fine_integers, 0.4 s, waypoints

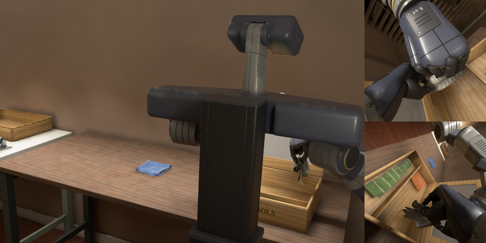R 509 -64 1032, 36 0 -93, -1 100 0, 0, tips 11 39 124, 18 55 126, 7 45 63, -10 43 56, -22 42 51. L 592 -64 1034, 17 0 -99, 0 100 0, 0, tips 16 -40 124, 16 -57 126, 7 -45 63, -10 -43 56, -22 -42 51. Base. Camera -928 -280 1538, 86 44 -25, 46 -89 2
50851,-6390,103247,-89,27779,-37,0,1144,3890,12430,1844,5489,12578,657,4515,6256,-979,4275,5579,-2198,4184,5074,59161,-6392,103444,34,29710,-32,0,1610,-3985,12447,1617,-5695,12573,660,-4507,6303,-1048,-4255,5559,-2211,-4174,5075,0,0,0

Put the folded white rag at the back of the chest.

51334,-8179,99944,-85,27771,-42,0,1697,5811,11714,1975,3682,11774,660,4493,6261,-1024,4224,5622,-2161,4176,5099,59618,-8104,100047,26,29701,-35,0,1719,-5711,11786,1912,-3910,11878,657,-4512,6299,-1070,-4281,5524,-2171,-4171,5076,-13,-16,-1
